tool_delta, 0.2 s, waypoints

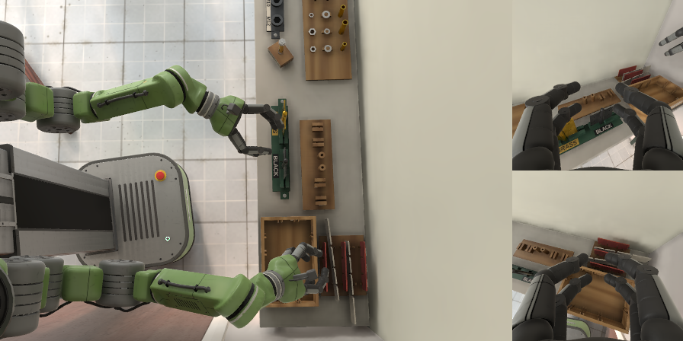R 129 1041 -69, 64 74 21, 31 0 -95, 23, tips 19 -20 147, 18 19 147, -18 17 147, -18 -17 147. L 31 1059 225, 86 34 -39, -41 0 -91, 51, tips 19 33 147, 18 -33 147, -18 -33 147, -18 33 147. Camera 1261, 0 99 14, 100 0 0

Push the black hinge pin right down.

R500500500500500500505t500498500i500503500m500503500r500497500 L500500500500500500499t500500500i500500500m500500500r500500500
